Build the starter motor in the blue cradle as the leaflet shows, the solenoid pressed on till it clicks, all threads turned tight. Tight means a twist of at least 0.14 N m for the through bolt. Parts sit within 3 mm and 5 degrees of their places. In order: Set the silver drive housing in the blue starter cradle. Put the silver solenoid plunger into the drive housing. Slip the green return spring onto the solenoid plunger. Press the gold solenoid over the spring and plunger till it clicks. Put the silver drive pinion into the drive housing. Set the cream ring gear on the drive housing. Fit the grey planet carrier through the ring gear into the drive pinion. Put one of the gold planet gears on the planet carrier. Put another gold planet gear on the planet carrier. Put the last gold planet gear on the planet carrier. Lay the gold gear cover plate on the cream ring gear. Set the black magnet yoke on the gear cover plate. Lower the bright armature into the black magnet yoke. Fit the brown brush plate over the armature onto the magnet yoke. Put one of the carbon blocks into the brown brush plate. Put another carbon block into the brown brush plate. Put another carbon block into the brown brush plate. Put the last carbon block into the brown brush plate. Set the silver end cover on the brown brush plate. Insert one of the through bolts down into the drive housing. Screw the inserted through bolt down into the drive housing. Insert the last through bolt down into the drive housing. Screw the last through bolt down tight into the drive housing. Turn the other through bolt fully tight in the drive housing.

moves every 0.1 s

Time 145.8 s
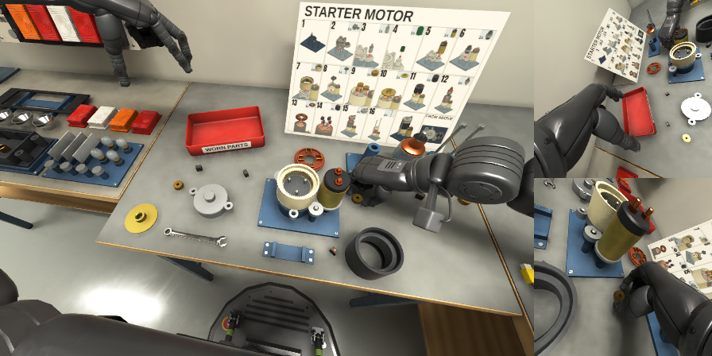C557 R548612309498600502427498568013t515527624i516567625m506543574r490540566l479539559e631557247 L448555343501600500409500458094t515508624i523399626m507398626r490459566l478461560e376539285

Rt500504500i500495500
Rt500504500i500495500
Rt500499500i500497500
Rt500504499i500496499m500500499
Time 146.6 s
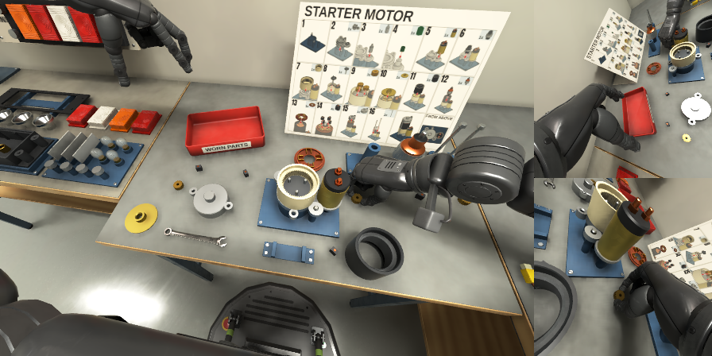C557 R548612309498600502427498568008t515530624i516562625m506544571r490540563l479539557e631557247 L448555343501600500409500458094t515508624i523399626m507398626r490459566l478461560e376539285

Rm500500497l500500498
Rm500500497r500500497l500500498
R500497499500499500500m500500497r500501497l500500498
R500489499
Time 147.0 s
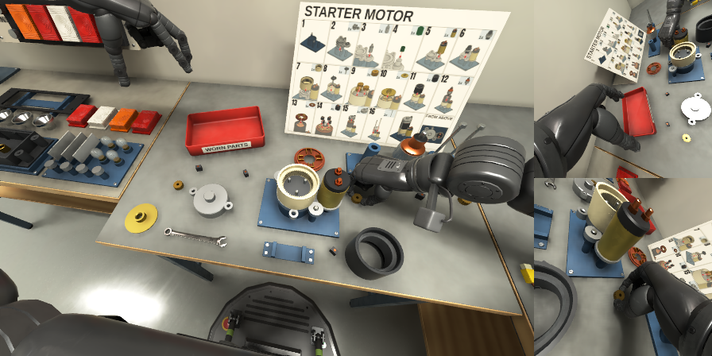C557 R548611309498600502426498568008t515530624i516562625m506544567r490540559l479540554e631557247 L448555343501600500409500458094t515508624i523399626m507398626r490459566l478461560e376539285

R500477499500498501500m500500497l500501498
R500464499500497500500
R500454499500495500500m500501498r500501499l500501499
R500448499500495500500e499479502
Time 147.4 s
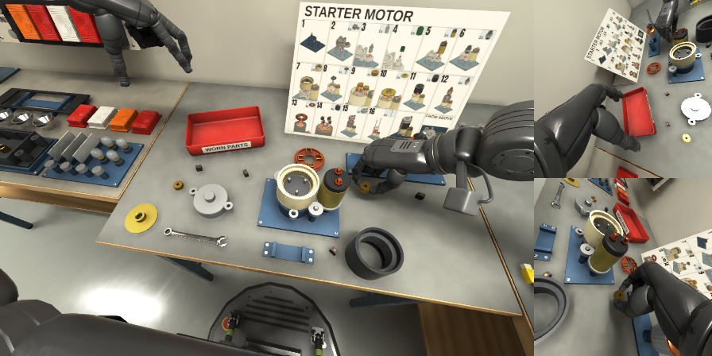C557 R548596309498600502423497564008t515530624i516562625m506544565r490541558l478541552e631553247 L448554343501600500409500458094t515508624i523399626m507398626r490459566l478461560e376539285

R499446499500494500500
R494447498500494500500
R488450497500493500500
R476459494500490500500
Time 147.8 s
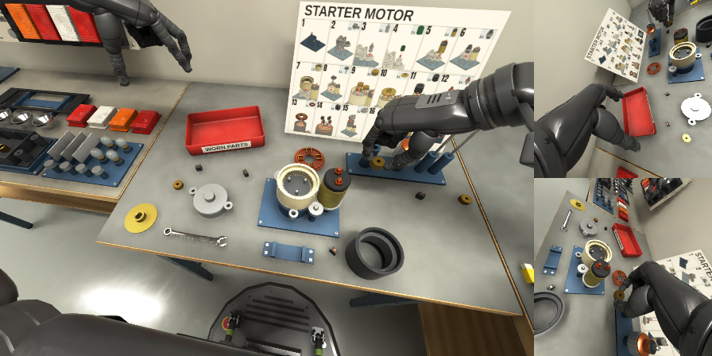C557 R545575308498600502418497556008t515530624i516562625m506545564r490541558l478541552e629544250 L448554342501600500409500458094t515508624i523399626m507398626r490459566l478461560e376539285

R465472492500486500500
R456486490500485500500e480485534
R450497489500485500500
R448505488500485500500
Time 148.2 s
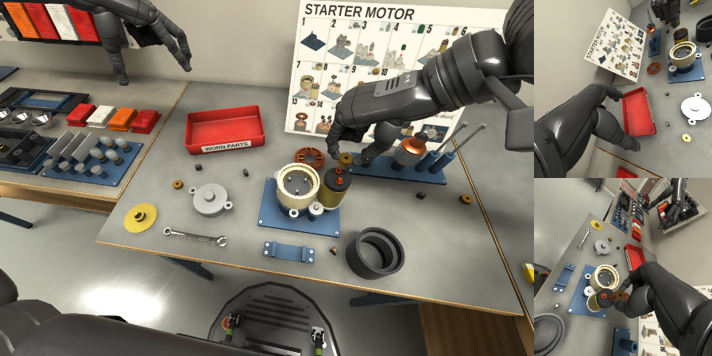C557 R526570304498600501407498538008t515530624i516562625m506545564r490541558l478541552e621538264 L448554342501600500409500458094t515508624i523399626m507398626r490459566l478461560e377538284

R451510489500485500500
R461520490500487500500
R472528493500490501500e483510521
R486527495500494501500
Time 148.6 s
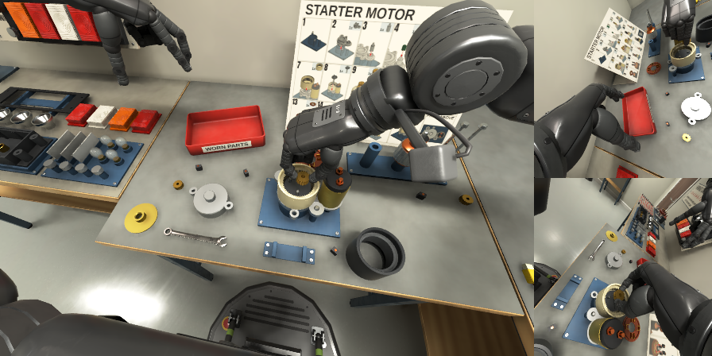C557 R511579301498600500402498522008t515530624i516562625m506545564r490541558l478541552e612540277 L448554342501600500409501458094t515508624i523399626m507398626r490459566l478461560e377539284

R495521497500496501500
R500511498
hold
hold
hold
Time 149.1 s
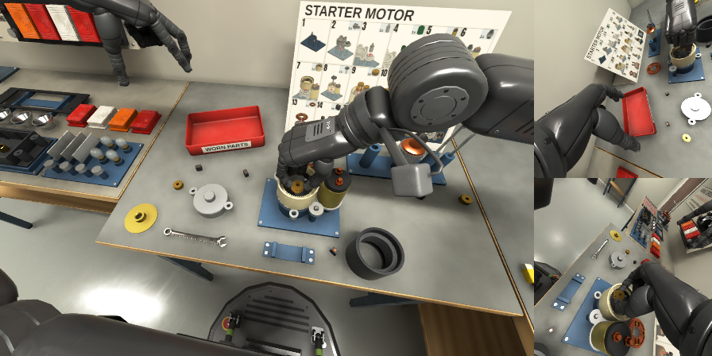C557 R511584301498600500402498519008t515530624i516562625m506545564r490541558l478541552e611543278 L448554342501600500409500458094t515508624i523399626m507398626r490459566l478461560e377539284

R501503500501501500500
R502507500
R502508500
R501506500
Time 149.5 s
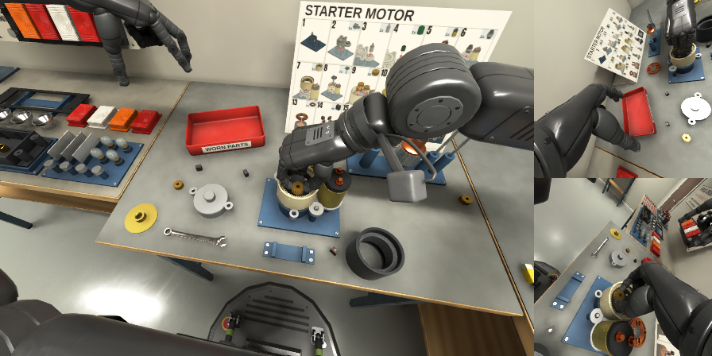C557 R511586301498600501402498520008t515530624i516562625m506545564r490541558l478541552e611544278 L448554342501600500409501458094t515508624i523399626m507398626r490459566l478461560e377539284

hold
hold
hold
Rt500504499i500496499
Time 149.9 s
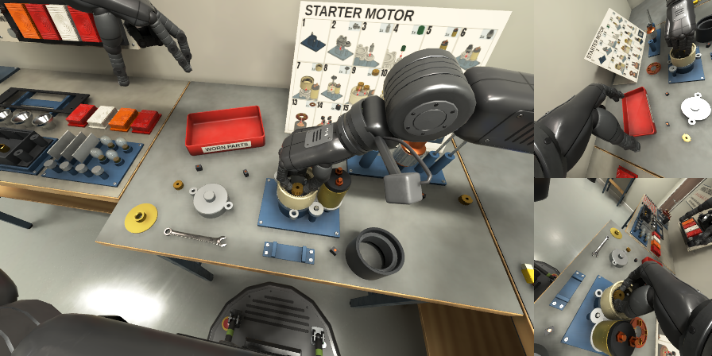C557 R511587301498600501402498520008t515530624i516562625m506545564r490541558l478541552e611545278 L448554342501600500409501458094t515508624i523399626m507398626r490459566l478461560e377539284

Rt499500500i500499500
Rt500499500i500501500
Rt500498500i500502500
Rt500498500i500502500
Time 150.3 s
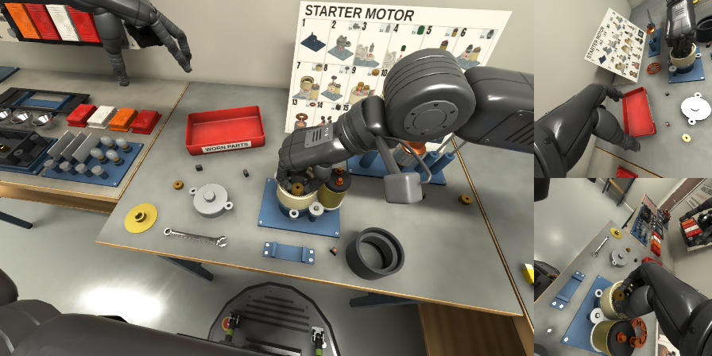C557 R511587301498600501402498520010t515529625i515563626m506545564r490541558l478541552e611545278 L448554342501600500409501458094t515508624i523399626m507398626r490459566l478461560e377539284

Rt500497500i500503500
Rt500498500i500503500m500499503r500500502l500500502
Rm500498504l500500503
Rm500500503r500499506l500499503
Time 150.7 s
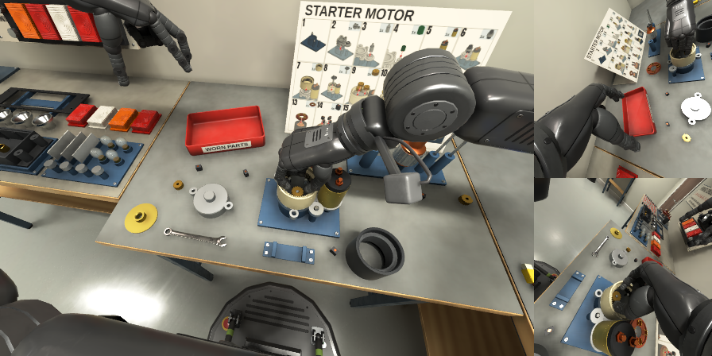C557 R511587301498600501402498520014t515526625i515567626m506544566r490541559l478541553e611545278 L448554342501600500409501458094t515508624i523399626m507398626r490459566l478461560e377539284

Rm500500502l500500503
R501496498m500500502r500499504
R501491498m500500502l500500502
R501489499m500500502r500500501
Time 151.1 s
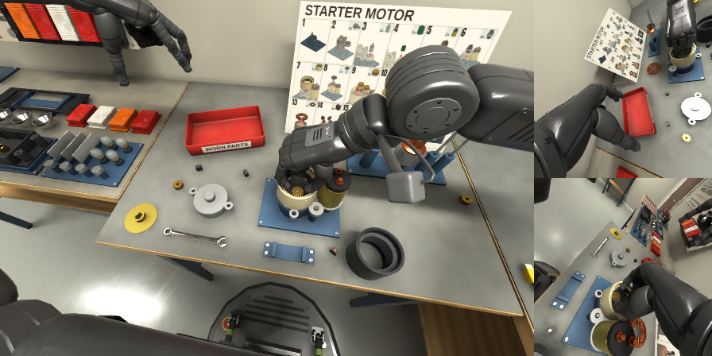C557 R511586301498600501402498520014t515526625i515568626m507543569r490540564l478541557e611544278 L448554342501600500409501458094t515508624i523399626m507398626r490459566l478461560e377539284

Rm500500502r500500501l501498502
Rm500500502r500500501
Rm500500502r500500501l501499502
Rm500500502
Rm500500502
Rm500500502 Li499499500m499507500
